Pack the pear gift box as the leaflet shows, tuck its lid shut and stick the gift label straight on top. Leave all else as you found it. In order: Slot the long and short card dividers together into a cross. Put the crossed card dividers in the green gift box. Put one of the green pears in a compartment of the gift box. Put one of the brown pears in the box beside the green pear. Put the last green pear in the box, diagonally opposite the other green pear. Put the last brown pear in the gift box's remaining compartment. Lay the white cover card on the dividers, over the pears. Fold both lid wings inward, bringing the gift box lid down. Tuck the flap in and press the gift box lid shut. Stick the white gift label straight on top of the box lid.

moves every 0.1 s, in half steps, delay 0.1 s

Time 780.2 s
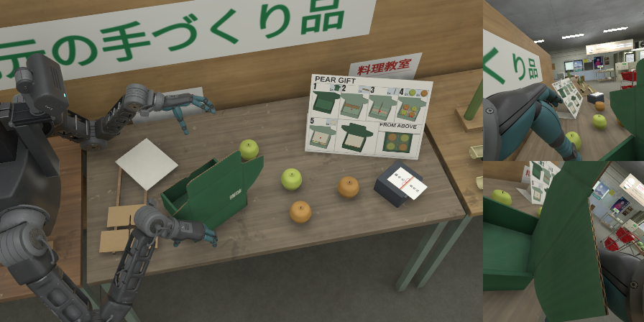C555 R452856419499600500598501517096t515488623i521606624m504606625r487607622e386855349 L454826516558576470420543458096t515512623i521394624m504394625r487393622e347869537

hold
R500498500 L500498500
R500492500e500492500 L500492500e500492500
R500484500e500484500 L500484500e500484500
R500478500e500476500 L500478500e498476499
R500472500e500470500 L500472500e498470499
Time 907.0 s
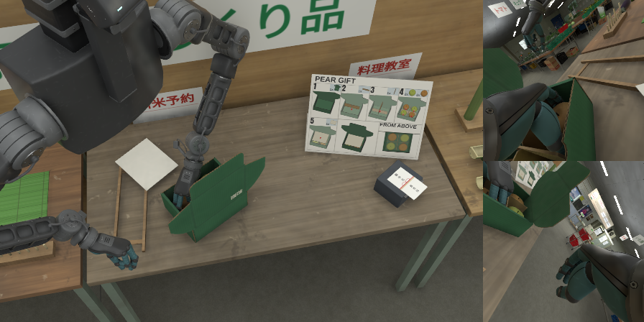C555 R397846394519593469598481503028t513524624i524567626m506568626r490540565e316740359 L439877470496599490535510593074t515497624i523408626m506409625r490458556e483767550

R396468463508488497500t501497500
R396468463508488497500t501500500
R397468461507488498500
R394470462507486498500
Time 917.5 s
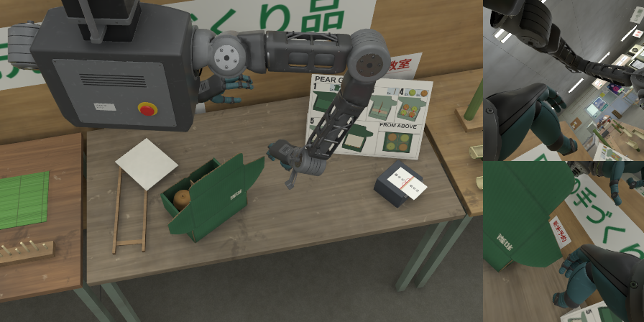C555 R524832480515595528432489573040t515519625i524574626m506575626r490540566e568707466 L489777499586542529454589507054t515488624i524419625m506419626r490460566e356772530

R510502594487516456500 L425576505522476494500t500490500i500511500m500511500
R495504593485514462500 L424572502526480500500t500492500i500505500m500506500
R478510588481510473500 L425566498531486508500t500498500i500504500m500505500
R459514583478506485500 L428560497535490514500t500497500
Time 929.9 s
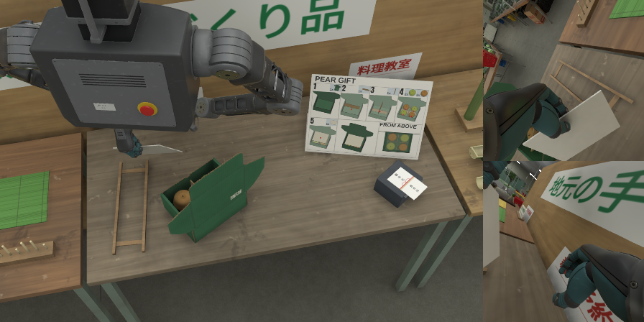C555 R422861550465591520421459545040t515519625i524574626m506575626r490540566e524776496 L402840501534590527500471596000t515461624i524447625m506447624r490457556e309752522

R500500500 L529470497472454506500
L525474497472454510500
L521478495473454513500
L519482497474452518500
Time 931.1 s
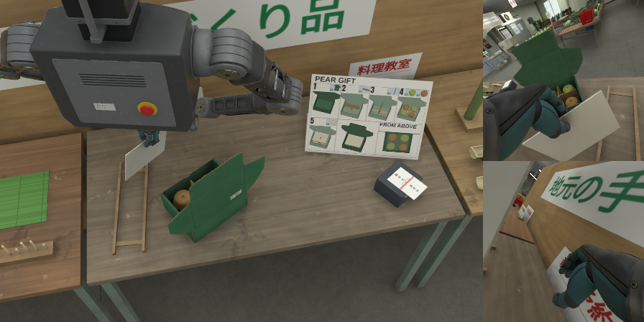C555 R422861550465591520421459545040t515519625i524574626m506575626r490540566e524776496 L410830497481597486418492557000t515461624i524447625m506447624r490457556e315759522

L501502496478456534500
L504504495478454534500t500490496
L507504494478454534500
L507504494480454533500
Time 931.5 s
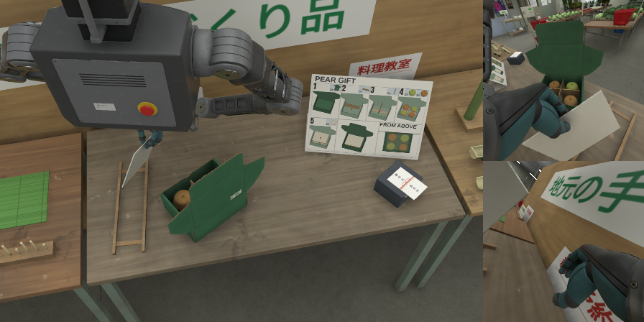C555 R422861550465591520421459545040t515519625i524574626m506575626r490540566e524776496 L410830496467587462407478531000t515461624i524447625m506447624r490457556e318762521

L507504494480454533500
L509506495481452531500
L512506492484450530500
L512506492484450530500
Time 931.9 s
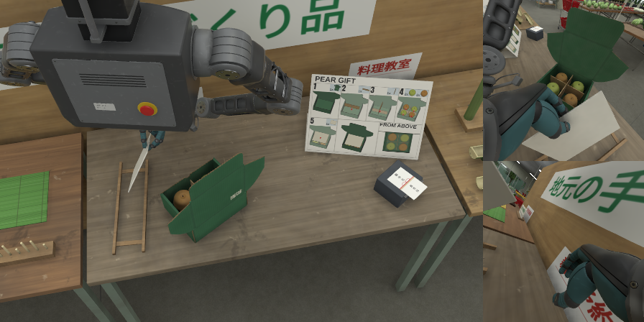C555 R422861550465591520421459545040t515519625i524574626m506575626r490540566e524776496 L412830494465571439409458504000t515461624i524447625m506447624r490457556e320765519

L516506491486450531500e505510493
L519506490486450529500
L522506489489448528500
L522506487489448528500
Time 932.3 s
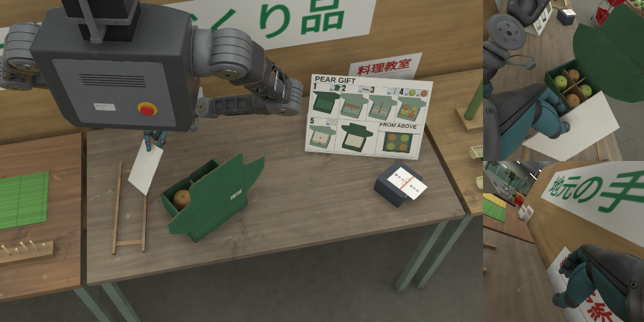C555 R422861550465591520421459545040t515519625i524574626m506575626r490540566e524776496 L416831491476558422423439479000t515461624i524447625m506447624r490457556e321767517

L527506487492448527500
L532506485494446526500
L535506482496446526500
L540506481496444526500
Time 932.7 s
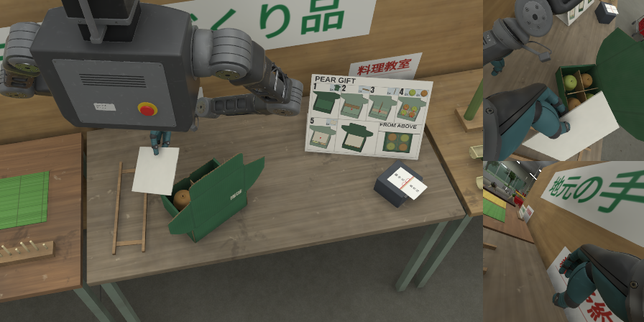C555 R422861550465591520421459545040t515519625i524574626m506575626r490540566e524776496 L421832488494551414445426460000t515461624i524447625m506447624r490457556e322770513

L544506481499444525500
L547508480500444526500
L549506479503444525500
L551506479503444525500e543534461
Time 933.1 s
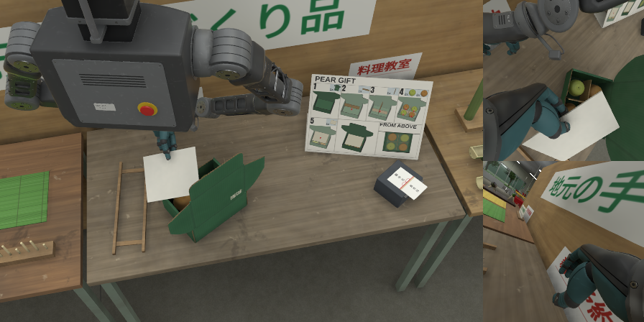C555 R422861550465591520421459545040t515519625i524574626m506575626r490540566e524776496 L432834484521552417483418445000t515461624i524447625m506447624r490457556e328778504

L549506479502444527500e550534460
L549506479502444527500e557534454
L547506478503446525500e559530450
L542506480502452522500e554524455
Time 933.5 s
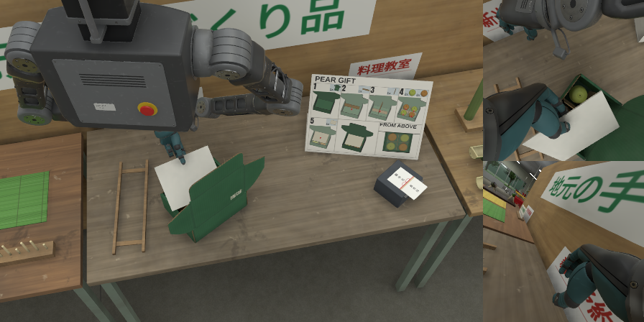C555 R422861550465591520421459545040t515519625i524574626m506575626r490540566e524776496 L442835481539558428516419443000t515461624i524447625m506447624r490457556e336783497

L529504486502468516500
L516502493501482509500
L505500498
L500500500
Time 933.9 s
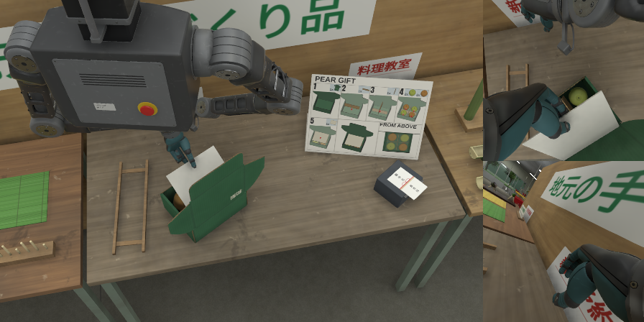C555 R422861550465591520421459545040t515519625i524574626m506575626r490540566e524776496 L449836478548564441540423450000t515461624i524447625m506447624r490457556e345787490

hold
hold
L499520491
L500538485
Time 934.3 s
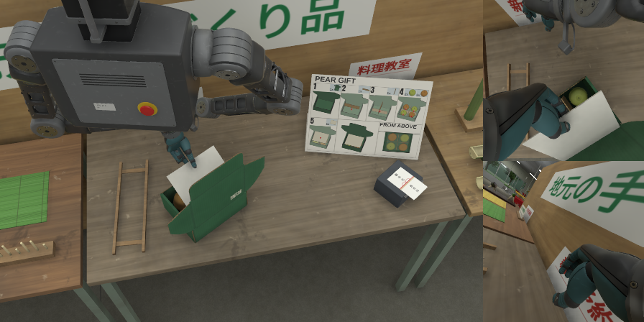C555 R422861550465591520421459545040t515519625i524574626m506575626r490540566e524776496 L449836478548564441540423450000t515461624i524447625m506447624r490457556e345787490

L500542483500498500500
L503536488
L506532491
L505526493t500492497i500502499m500502499
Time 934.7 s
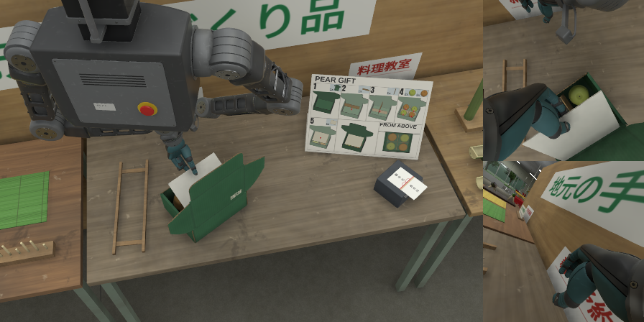C555 R422861550465591520421459545040t515519625i524574626m506575626r490540566e524776496 L450844475549564441540423450000t515461624i524447625m506447624r490457556e346787487

Lt500497499i500501500m500501500
R500500500 L499498502501500503500t500501500i500499500m500499500
L499490504503500503500t500503500i500497500m500497500
L498488506t500505500i500495500m500495500
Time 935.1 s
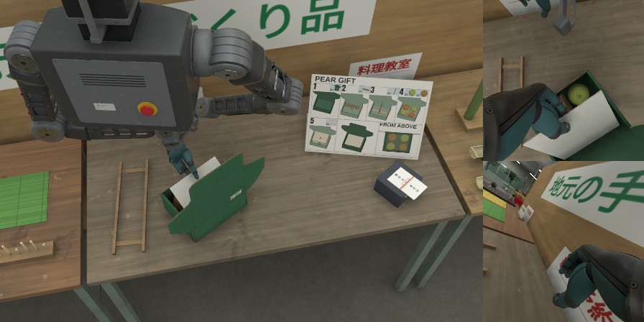C555 R422861550465591520421459545040t515519625i524574626m506575626r490540566e524776496 L450846475548565441541424450002t515463624i524446625m506446624r490457556e347787487

L494488504503500503500t500506500i500492500m500492500r500502504e498500510
L493492506503500503500i500492501m500492501r500503506
L494508509507500505500t500506501i500492501m500492501r500502508
L492526510507500505500t500506501i500494501m500494501
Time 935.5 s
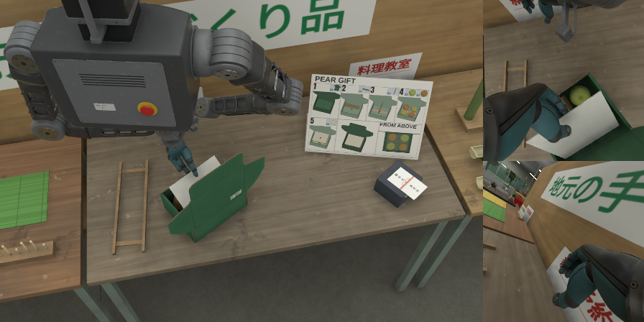C555 R422861550465591520421459545040t515519625i524574626m506575626r490540566e524776496 L449845476547567443542426448016t515469624i524438625m506438625r490460560e347787488

L492534510506500507500i500495500m500495500r500500504
L491534512506500507500
L493530508507500505500
L493528508505500504500
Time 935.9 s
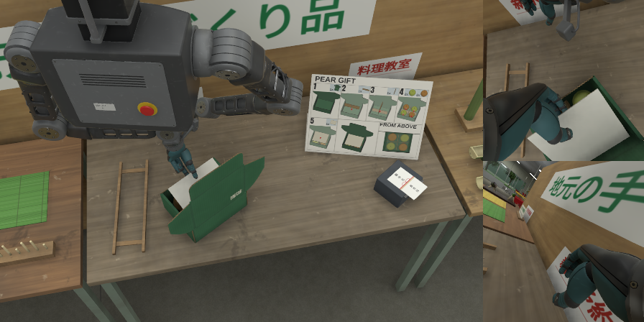C555 R422861550465591520421459545040t515519625i524574626m506575626r490540566e524776496 L447851478544572446546431444027t514474625i524432626m506432625r490460565e347788488

L492522510503500503500
L490516515
L486508518502498501500
L484500519
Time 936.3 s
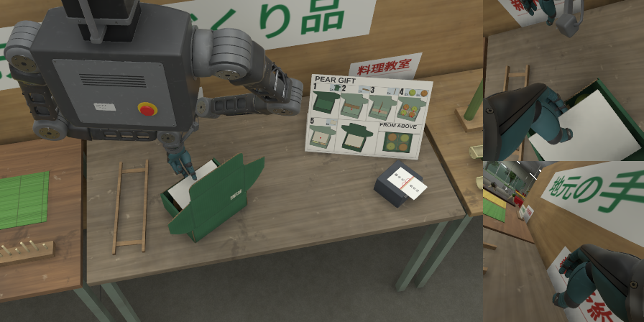C555 R422861550465591520421459545040t515519625i524574626m506575626r490540566e524776496 L445856481543574448547433443028t514474625i524432626m506431625r490460566e347787489

L484484518
L484468518e481494516
L484454518e482492519
L487450516
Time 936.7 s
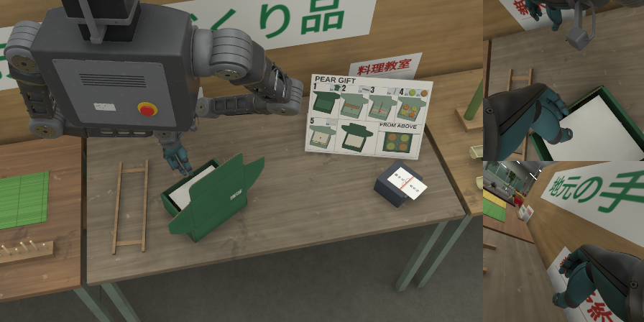C555 R422861550465591520421459545040t515519625i524574626m506575626r490540566e524776496 L442853484543574448547433443028t514474625i524432626m506431625r490460566e344787490

L492460510
L496478505
L499490502
hold
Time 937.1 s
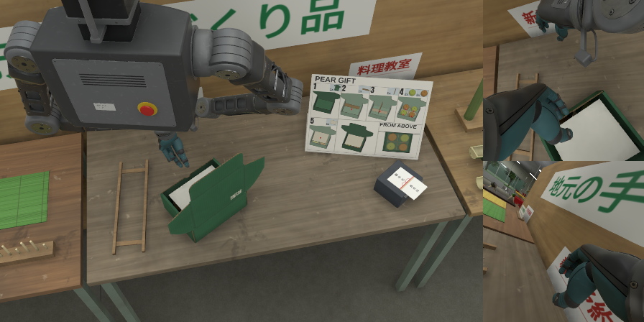C555 R422861550465591520421459545040t515519625i524574626m506575626r490540566e524776496 L440844486543574448547433443028t514474625i524432626m506431625r490460566e341786492

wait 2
Rt500499500i500502500
Rt500493501i500509502m500505501r500499505
Rt500482501i499520501m499515501r499502527
Rt500474499i498526498m498525500r498529551
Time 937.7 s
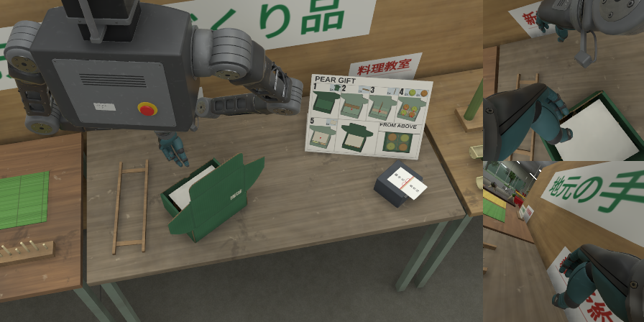C555 R422861550465591520421459545056t515512626i524585628m506581627r489538575e524776496 L440844486543574448547433443028t514474625i524432626m506431625r490460566e341786492

Rt500476497i497519497m498525499r498557549
Ri498512497r499557527
Rr500534506
Rr500517498
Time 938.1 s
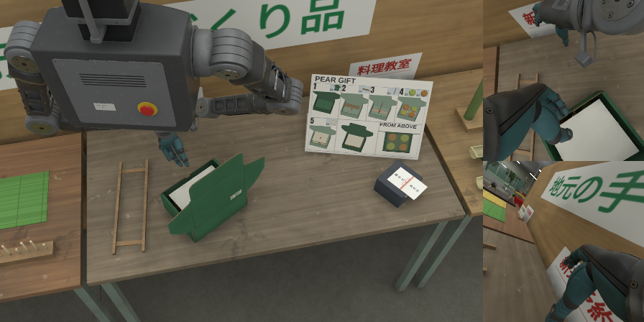C555 R422861550465591520421459545096t515488623i521605624m504605626r488597624e524776496 L440844486543574448547433443028t514474625i524432626m506431625r490460566e341786492

Rm500501500r500510498
hold
hold
hold
R500496500t500502501i500499501m500499500r500499500 L503496499i500501500m500501500
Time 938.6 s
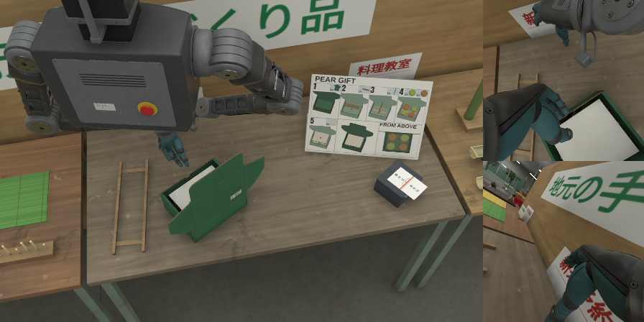C555 R422861550465591520421459545096t515488623i521606624m504606626r488607622e524776496 L440844486543574448547433443028t514474625i524432626m506431625r490460566e341786492

R499474497500498500500t500517502i500484502m500488500r500488500 L514474493503496493500t501508500i500493500m500493500
R502446494499494502500t500516501i500484501 L526452482505490487500
R507414488499488502500m500489500r500489500 L533440476507486483500
R510386491501484503500i500492499m500489500r500489500 L537438478507486483500e507504481
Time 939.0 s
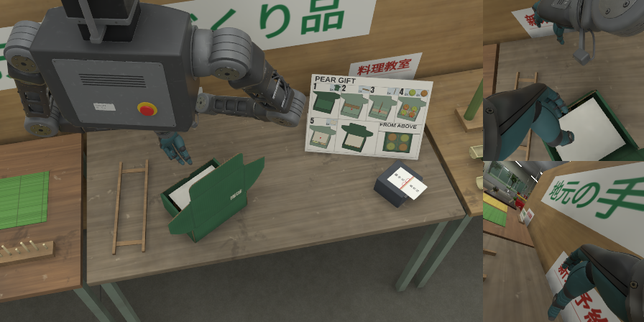C555 R422851548463591518419459542074t515503626i521590625m504594626r488595622e527777486 L445836483551572453546431444041t515481625i524425626m506425625r490460566e341786489

R509374488501482503500t500500498i500488500m500489500r500489500 L536438480507486483500e510504485
R508372486500482504500t500501498i500487500m500488499r500489500 L532444478506488485500
R508372486502480507500t500510499i500495500m500489499r500489500 L520464487504492489500
R508372484503478508500t500512500i500496500m500495500r500495500 L508486497
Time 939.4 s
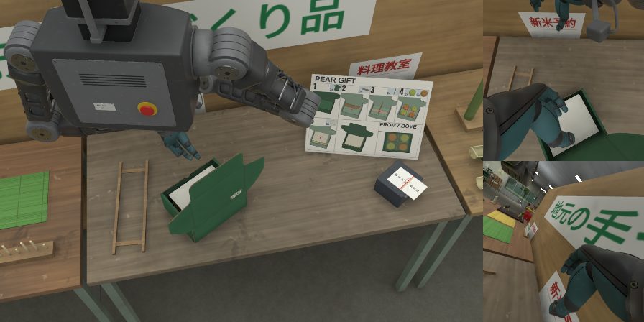C555 R424824546458590514416456531056t515507624i521577625m504580625r488581622e537771484 L452825480562568461543429444042t515482625i524425626m506425625r490460566e343787486

R509374482505474509500t500511500m500496500r500495500 L502498501
R510376480507470509500t500503500i500495500
R512378481510464513500t500503500i500499500e533460520
R511382478515460517500t500505500i500497500m500498500
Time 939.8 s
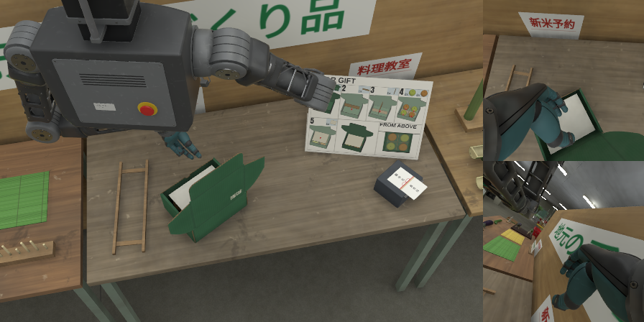C555 R426798542450586509414449510043t515517624i521574625m504576625r488576622e546761489 L452825480562568461543429444042t515482625i524425626m506425625r490460566e343787486

R511394478518458520500t501513498i500494499m500496499
R513408479522456521500t500501500i500501500m499500500
R512422481525454523500t500496500m500501500
R512436481527452524500m500502501
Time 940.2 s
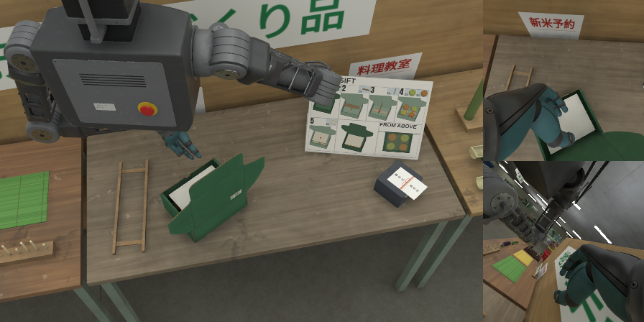C555 R428780538438578505423440480035t515523624i521572625m504574625r488576622e548758490 L452825480562568461543429444042t515482625i524425626m506425625r490460566e343787486

R511448483525454523500
R510458485524460520500
R506472490516472515500
R502486494508484507500
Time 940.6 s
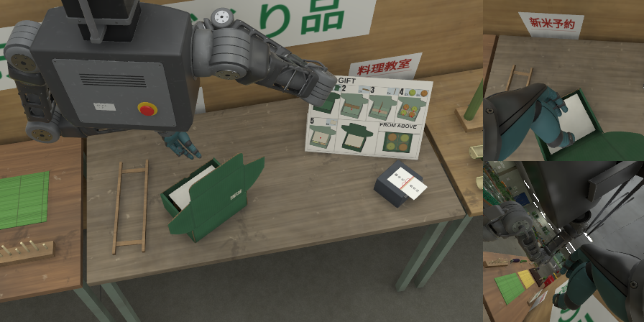C555 R430768534425567497445436447042t515518624i521575625m504576625r488576622e544761494 L452825480562568461543429444042t515482625i524425626m506425625r490460566e343787486

R501496498503494503500
R500500500
hold
hold
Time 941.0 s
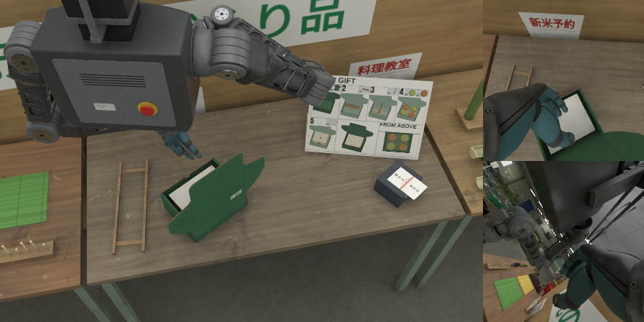C555 R430768534425565496447436444042t515518624i521575625m504576625r488576622e543762494 L452825480562568461543429444042t515482625i524425626m506425625r490460566e343787486

hold
B500500498
B500500493
B500500488
B500501482
B500501477
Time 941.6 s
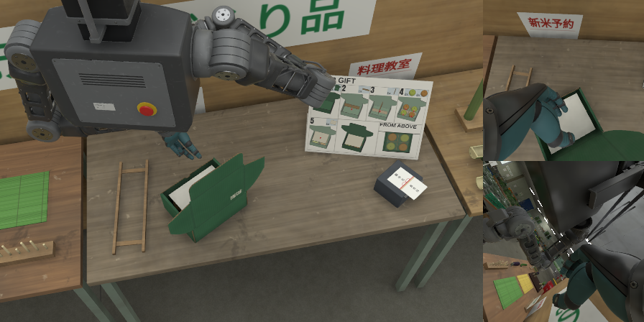C555 R431768533424565497446436446042t515518624i521575625m504576625r488576622e544762491 L452825479561568460541429443042t515482625i524425626m506425625r490460566e344787488

B500501472
L500500500 B500501468
B500501463
B499501458
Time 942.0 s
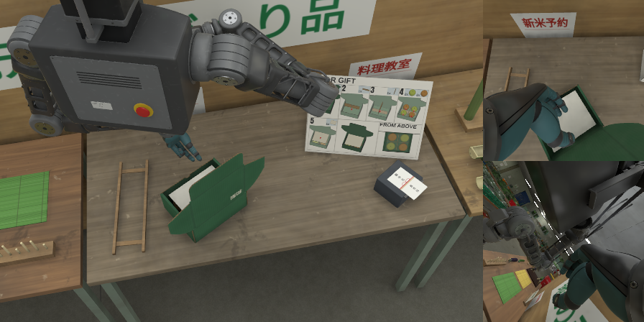C555 R437768533425566504442436450042t515518624i521575625m504576625r488576622e545762480 L453825477558568455537429440042t515482625i524425626m506425625r490460566e346787495

B499502453
B499502448
B499502444
B499502440
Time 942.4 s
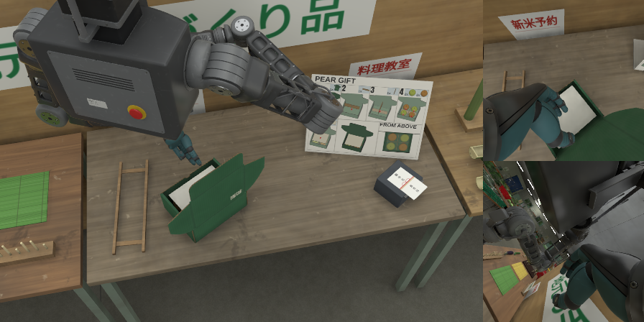C555 R445768530426565514435436459042t515518624i521575625m504576625r488576622e545762462 L453825473551568447528429435042t515482625i524425626m506425625r490460566e350787506

B499503436
B498503433
B497503430
B497503426
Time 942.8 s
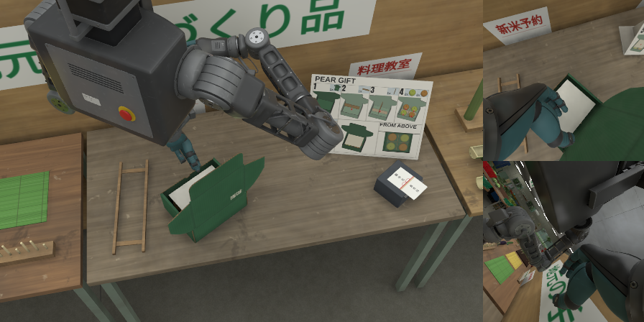C555 R454768526429565526430436470042t515518624i521575625m504576625r488576622e543762444 L453825468542568440517429432042t515482625i524425626m506425625r490460566e356787516

B498503423
B497503420
B496503418
B496504416
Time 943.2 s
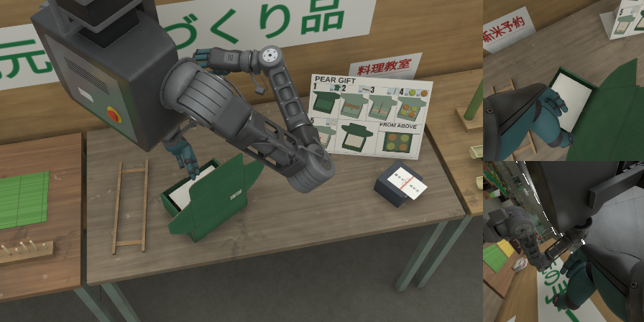C555 R465768517436565541425436486042t515518624i521575625m504576625r488576622e534762418 L452825461528568432502429430042t515482625i524425626m506425625r490460566e367787529

B496504414
B495503412
B495502410
B495502410
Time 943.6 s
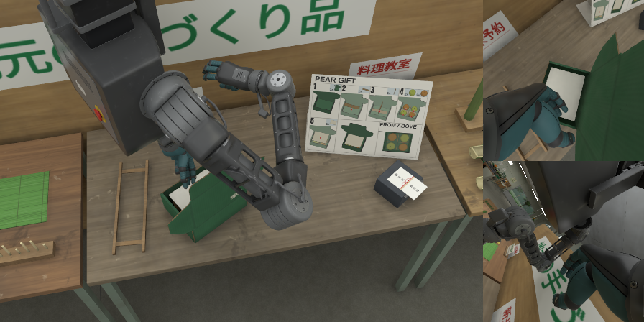C555 R475768502450566557424436507042t515518624i521575625m504576625r488576622e511762385 L447825452508568427482429432042t515482625i524425626m506425625r490460566e386787541

B494502409
B494502409
B494502408
B494501409
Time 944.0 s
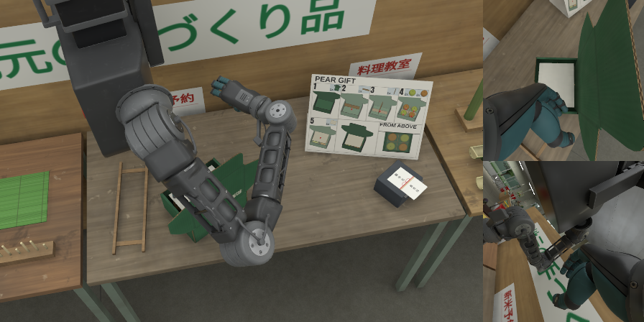C555 R480768485466566568428436527042t515518624i521575625m504576625r488576622e485762363 L440825444489568427465429439042t515482625i524425626m506425625r490460566e405787547

B494500409
B494500410
B494500411
B495500413
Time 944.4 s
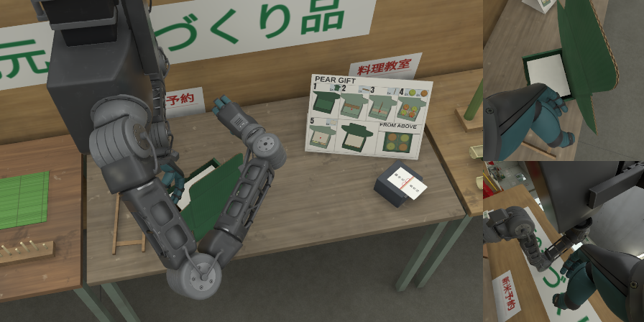C555 R481768467485566574438436544042t515518624i521575625m504576625r488576622e454762348 L432825438470568433451429450042t515482625i524425626m506425625r490460566e424787546

B495499414
B495499416
B495499418
B496499421
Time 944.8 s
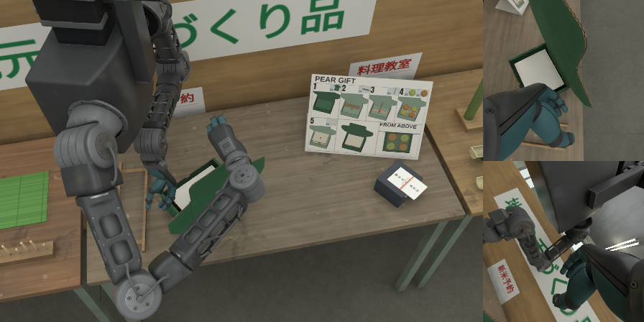C555 R478768450504566575450436558042t515518624i521575625m504576625r488576622e423762341 L423825434455568442440429463042t515482625i524425626m506425625r490460566e442787540

B497498424
B497498427
B497498430
B497498433
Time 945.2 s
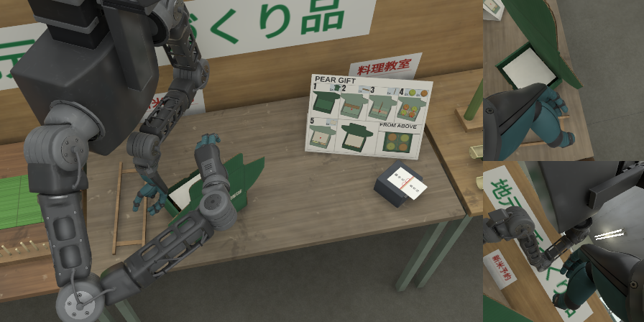C555 R472768435520566573464436568042t515518624i521575625m504576625r488576622e396762341 L415825432443568453433429477042t515482625i524425626m506425625r490460566e456787532

B497499437
B498499441
B499498445
B499498449
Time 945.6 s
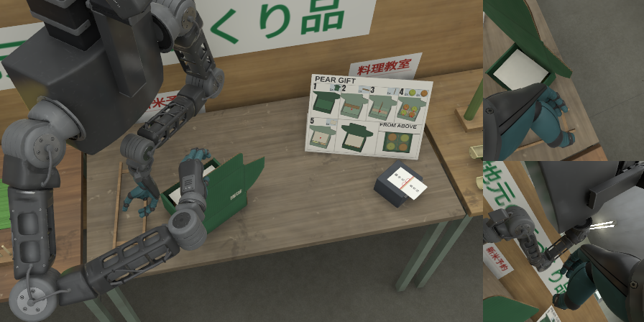C555 R466768426531565569475436572042t515518624i521575625m504576625r488576622e379762344 L409825431437568463431429488042t515482625i524425626m506425625r490460566e464787525

B498499454
B499499459
B500499463
B499500468
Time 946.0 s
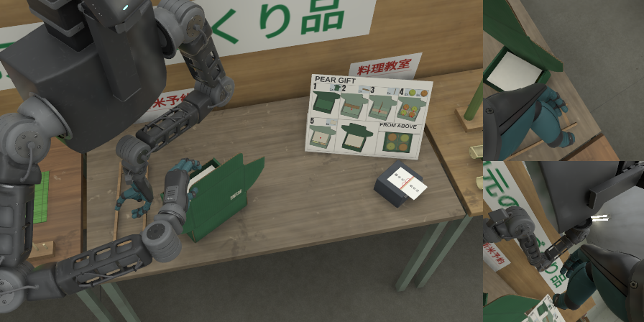C555 R459768417541565563486436575042t515518624i521575625m504576625r488576622e359762350 L403825431432568473430429499042t515482625i524425626m506425625r490460566e472787514

B499500473
B500499478
B500499483
B500500489
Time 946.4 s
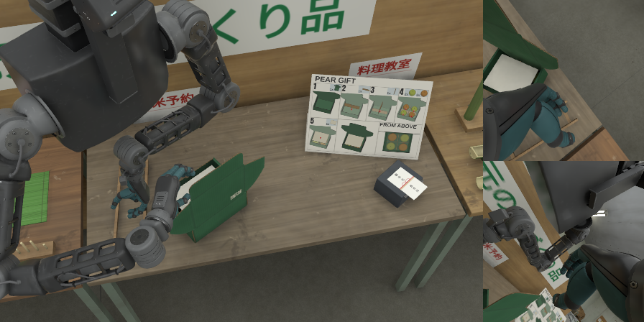C555 R456768413546566560492436576042t515518624i521575625m504576625r488576622e351762353 L401825431430568478430429504042t515482625i524425626m506425625r490460566e476787510

B500500494
hold
hold
hold
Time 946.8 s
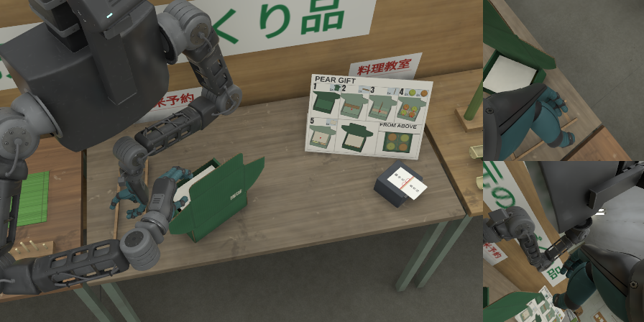C555 R455768413547566559493436576042t515518624i521575625m504576625r488576622e350762354 L400825432430568479430429505042t515482625i524425626m506425625r490460566e476787509

hold
hold
hold
L499502502
L496504505501502503500
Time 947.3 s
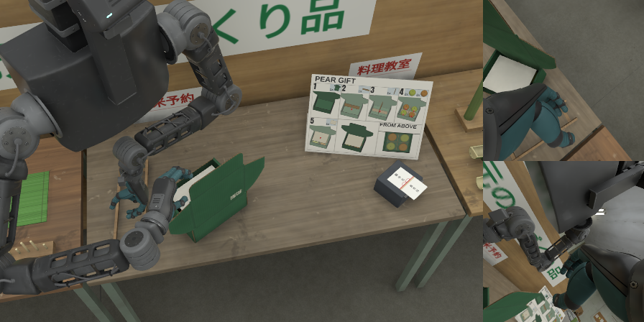C555 R455768413547566559493436576042t515518624i521575625m504576625r488576622e350762354 L400825432430568479430429505042t515482625i524425626m506425625r490460566e476787509

L494508510500504506500
L492512516500506511500
L487516523500508515500e507492531
L483520528500508517500e506490539
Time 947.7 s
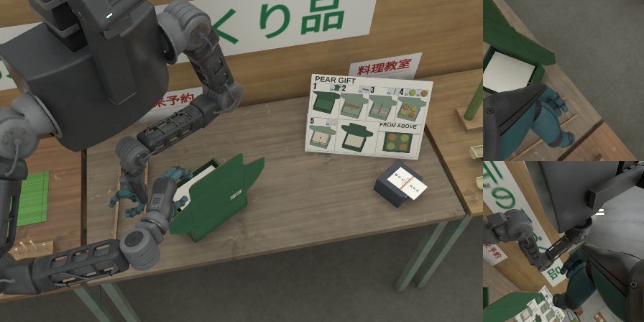C555 R455768413547565559493436576042t515518624i521575625m504576625r488576622e350762354 L398827435424563482435424507042t515482625i524425626m506425625r490460566e477786513

L482520536498508521500e508488544
L482520540497508523500e516484547
L482520546496508526500e516480552
L482518551495506528500e518476557
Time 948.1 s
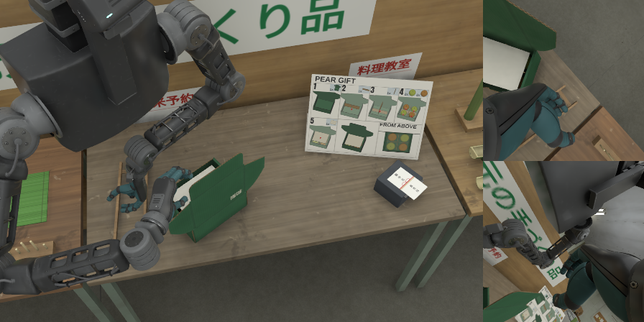C555 R455768413547565559493436576042t515518624i521575625m504576625r488576622e350762354 L394830442416552486447416511042t515482625i524425626m506425625r490460566e479784520

L485516554495504530500e520472559
L489510556492502531500e521466560
L494506558490498530500e522460563
L502502559488494530500e524454563
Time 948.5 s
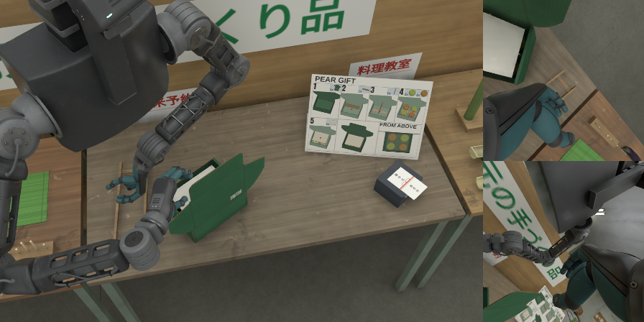C555 R455768413547565559493436576042t515518624i521575625m504576625r488576622e350762354 L390832454405529485469407517042t515482625i524425626m506425625r490460566e484776535

L513498559487490527500e527448562
L523494556484486524500e528444559
L534492554483482521500e531440557
L546490553482478519500e531436551
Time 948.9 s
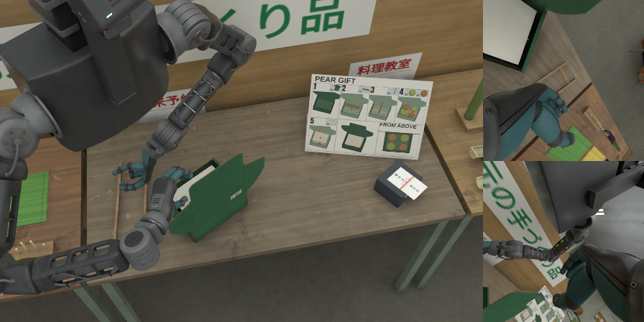C555 R455768413547565559493436576042t515518624i521575625m504576625r488576622e350762354 L394831464404512476482405524042t515482625i524425626m506425625r490460566e488768545

L559490551480474512500e533432547
L571488550481472505500e533430541
L580486549480470501500
L590486549481468494500
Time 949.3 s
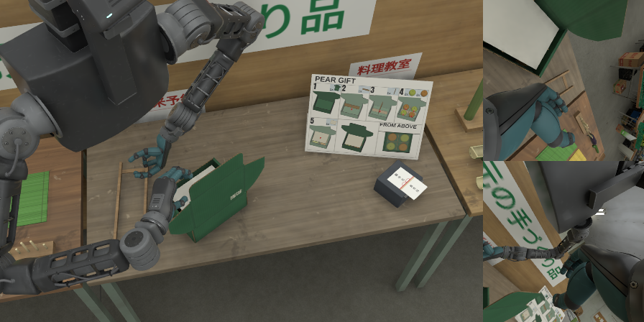C555 R455768413547565559493436576042t515518624i521575625m504576625r488576622e350762354 L409828475411501455482408535042t515482625i524425626m506425625r490460566e497750556

L597486549483468489500e534428522
L601484549483468483500e535430516
L607482545485470479500e536434506
L608480547486472475500
